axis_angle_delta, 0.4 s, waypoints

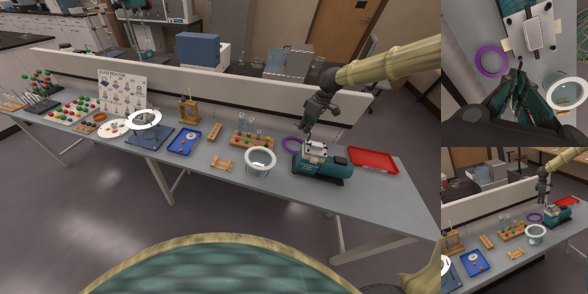R 720 -398 218, 5 4 -100, -59 81 0, 4. Base. Head 0 46. Camera 131 0 694, 70 0 -72, 0 -100 0

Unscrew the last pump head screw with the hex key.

position: -0.3 1.6 2.2; rotation: -0.26 0.39 -0.88 8.1; gripper: 0.0
base: 0.0 0.0 0.0
